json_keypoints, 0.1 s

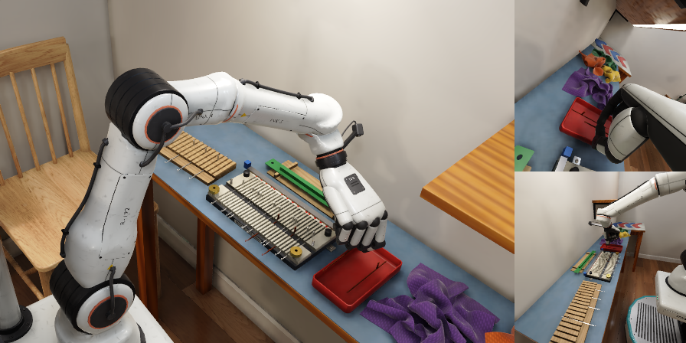R 580 -164 63, -1 -8 -100, -4 -100 8, 0, tips 25 57 154, 27 75 156, 9 64 89, -15 60 80, -31 60 72. Base. Camera -182 -648 936, 53 57 -62, 77 -63 8
{"arm": {"points": [581.4, -154.3, 183.0, 580.0, -153.7, 62.6, 579.3, -173.6, 64.2], "thumb": [24.7, 56.9, 153.8], "index": [26.7, 74.7, 156.1], "middle": [9.3, 64.0, 89.0], "ring": [-14.6, 60.4, 79.8], "little": [-31.5, 59.7, 72.3]}, "base": [0.0, 0.0, 0.000]}

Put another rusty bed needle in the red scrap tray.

{"arm": {"points": [587.1, -187.0, 167.6, 589.2, -187.2, 47.2, 588.3, -207.2, 48.9], "thumb": [25.6, 62.3, 151.5], "index": [27.5, 70.0, 153.8], "middle": [9.3, 64.1, 88.9], "ring": [-14.8, 60.9, 79.7], "little": [-30.9, 59.6, 72.2]}, "base": [0.2, 0.0, 0.000]}
